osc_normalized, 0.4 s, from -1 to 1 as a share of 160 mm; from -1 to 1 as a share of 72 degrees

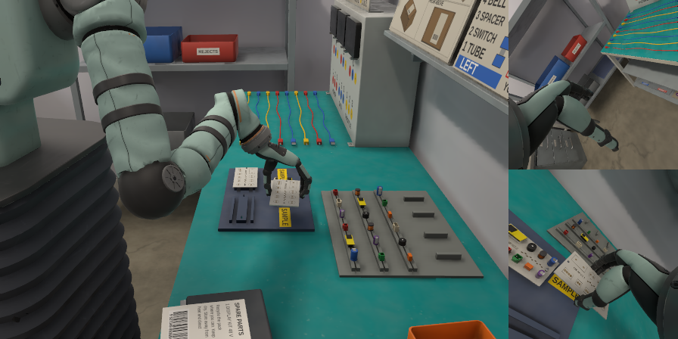R 189 -492 75, -2 -4 -100, 11 -99 4, 55, tips 13 6 105, 18 73 106, 3 74 106. L 554 82 256, 0 0 -100, -100 0 0, 81, tips 13 10 103, 18 -89 104, 3 -89 105. Base. Camera -636 -629 511, 88 22 -42, 23 -97 -2

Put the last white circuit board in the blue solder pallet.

[0.069, 0.470, -0.048, -0.001, 0.008, 0.052, 0.02, 0.000, 0.000, 0.000, 0.000, 0.000, 0.000, 0.000, 0.000, 0.000, -0.001, 0.002, 0.000, 0.000, 0.000, 0.000, -1.00, 0.000, 0.000, 0.000, 0.000, 0.000, 0.000, 0.000, 0.000, 0.000, 0.000, 0.000, 0.000]
